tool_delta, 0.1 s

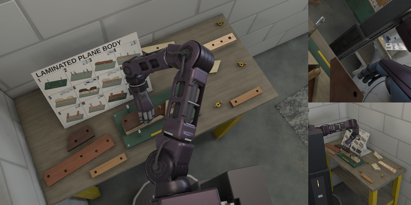R -25 1047 355, -15 97 -18, 52 -7 -85, 63, tips 13 2 104, 18 77 106, 3 78 105, -11 78 102, -23 77 91. Base. Camera 1177, 1 94 35, 100 -1 0

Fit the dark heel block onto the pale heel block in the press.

R476498505503508504490t500505500i500496500m500495500r500495500l499496501 B500500500
